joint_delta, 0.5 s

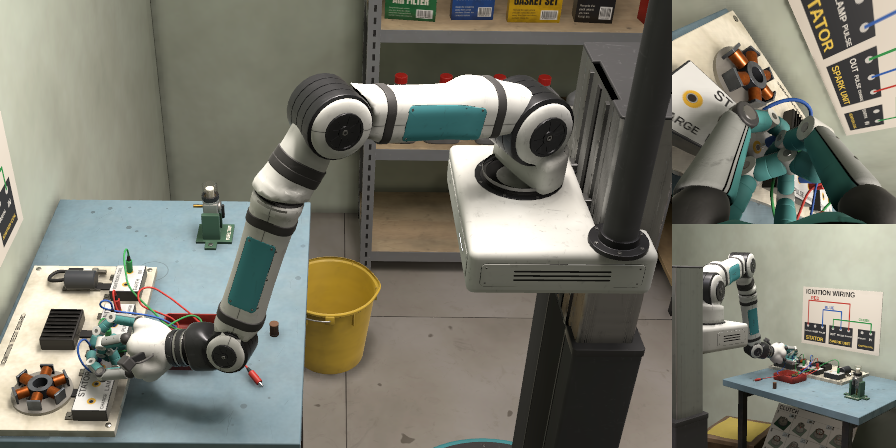R joints -25 70 91 39 -61 71, 771 176 75, 96 -17 -24, -14 -98 12, 9, tips 0 -5 135, -16 5 114, 6 14 134, -8 16 135, 21 8 90. Torso joints 808. Base. Camera 377 1340 1145, -1 -82 -57, -100 0 1

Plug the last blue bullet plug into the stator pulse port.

R502500499498502500491t500515486i494502489m496488492r506487491l500499505 B500500500
